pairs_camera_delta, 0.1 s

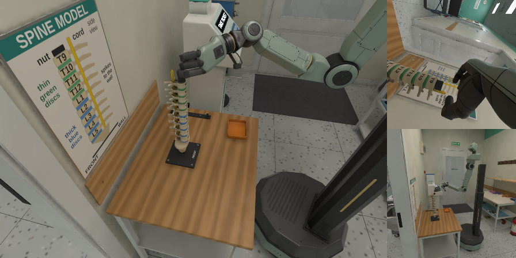R -49 -205 719, -92 10 37, -24 61 -76, 26, tips 22 25 128, 22 87 130, 8 53 89, -14 48 80. Base. Camera 825, -1 -71 -71

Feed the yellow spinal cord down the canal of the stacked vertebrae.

position x=+35 y=-11 z=-22 rotation rx=-0.1 ry=-0.1 rz=+0.1 grip=+6 thumb thumb_x=-1 thumb_y=-4 thumb_z=+2 index index_x=+0 index_y=+4 index_z=+2 middle middle_x=+0 middle_y=+0 middle_z=-1 ring ring_x=+0 ring_y=+0 ring_z=+0 | base forward=+0 left=+0 turn_left=+0.0
